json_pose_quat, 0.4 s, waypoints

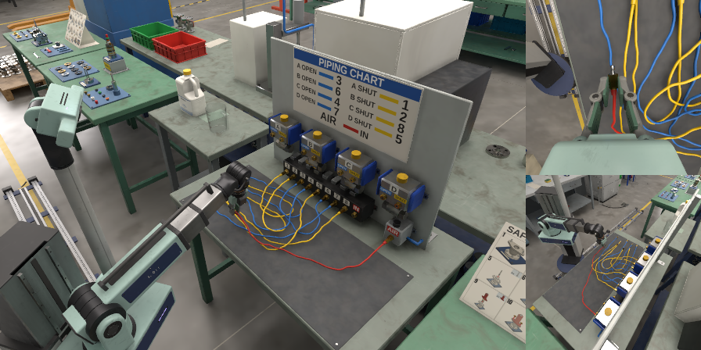R 251 580 90, -22 15 -96, 58 81 0, 14. Base. Camera 750 -449 1125, -27 75 -61, 95 31 -4
{"arm": {"position": [0.251, 0.580, 0.090], "rotation": [0.128, -0.302, -0.944, -0.040], "gripper": 0.014}, "base": [0.000, 0.000, 0.000]}

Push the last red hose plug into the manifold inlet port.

{"arm": {"position": [0.403, 0.577, 0.110], "rotation": [0.112, -0.533, -0.836, -0.070], "gripper": 0.000}}
